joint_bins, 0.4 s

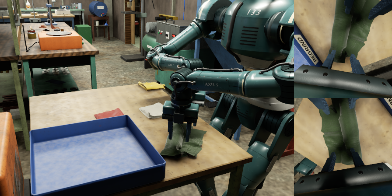R joints 55 15 -81 108 54 -95 38, 339 22 63, 6 6 -100, 77 -64 0, 46. L joints 72 33 -92 98 77 -79 -65, 428 102 63, -5 -6 -100, -75 66 0, 46. Torso joints 434. Base. Camera 891 757 518, -43 -83 -37, -89 45 2

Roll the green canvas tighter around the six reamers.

123 121 122 135 122 125 142 79 126 143 128 136 127 130 122 83 128 128 128 128
